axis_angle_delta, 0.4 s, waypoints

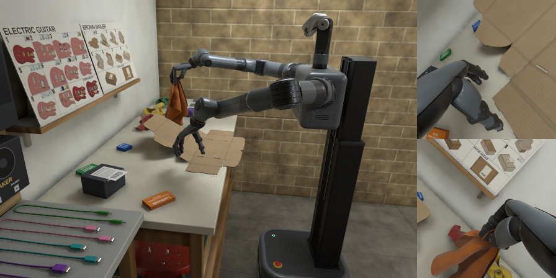R 768 -325 1114, 32 7 -95, 92 20 33, 0, tips 8 50 119, 23 47 124, 6 58 128, -13 49 122. L 591 227 929, -18 4 -98, -95 24 18, 89, tips 16 6 123, 28 -99 124, 6 -100 125, -17 -99 121. Base. Camera 402 1430 1465, 9 -93 -37, -99 -10 2

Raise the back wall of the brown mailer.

right position: -7.1 0.2 -14.6; rotation: -0.20 0.98 -0.02 8.4; gripper: 0.0; thumb: 1.3 2.5 -1.4; index: -0.2 -2.0 -1.0; middle: 0.0 -2.0 -1.0; ring: 0.0 -0.1 -0.1
left position: 0.0 0.0 0.0; gripper: 8.9; thumb: 0.0 0.0 0.0; middle: 0.0 0.0 0.0; ring: 0.0 0.0 0.0
base: 0.0 0.0 0.0
